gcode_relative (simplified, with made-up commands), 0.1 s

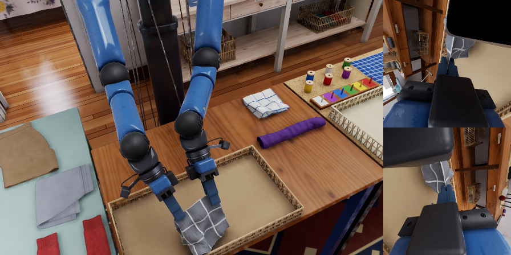R 742 -43 131, 55 37 -75, 74 19 64, 2. L 717 60 131, 62 16 -77, -74 -20 -64, 7. Base. Camera 1174 -28 872, -71 7 -70, 17 98 -7

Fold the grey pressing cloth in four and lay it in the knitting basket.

T1 G91 G1 X-4.4 Y-1.4 Z-1.6 A0.0 B0.0 C0.0 S1.4
T2 G91 G1 X-4.7 Y-1.1 Z-1.6 A0.0 B0.0 C0.0 S7.3
